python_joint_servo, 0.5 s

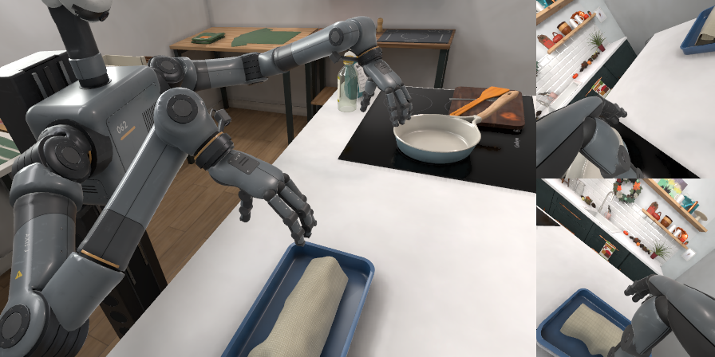R joints 29 62 -13 144 42 -108 67, 492 -236 200, 15 -4 -99, 96 -25 15, 96, tips 17 -13 122, 29 106 123, 6 107 125, -18 107 121. L joints 55 59 -29 87 83 -76 -11, 675 262 155, 1 0 -100, -75 67 0, 96, tips 17 13 122, 29 -106 124, 6 -107 125, -18 -107 121. Torso joints 639. Base. Camera 617 -666 592, -24 79 -57, 97 22 -10
right.servo_j([0.513, 1.081, -0.219, 2.511, 0.727, -1.879, 1.174])
right.gripper.move(0.096)
right.move_thumb(0.017, -0.013, 0.122)
right.move_index(0.029, 0.106, 0.123)
right.move_middle(0.006, 0.107, 0.125)
right.move_ring(-0.018, 0.107, 0.121)
left.servo_j([0.956, 1.037, -0.511, 1.526, 1.444, -1.325, -0.194])
left.gripper.move(0.096)
left.move_thumb(0.017, 0.013, 0.122)
left.move_index(0.029, -0.106, 0.124)
left.move_middle(0.006, -0.107, 0.125)
left.move_ring(-0.018, -0.107, 0.121)
torso.move(0.639)
base.move(0.000, 0.000, 0.000)

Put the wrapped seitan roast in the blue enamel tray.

finish()
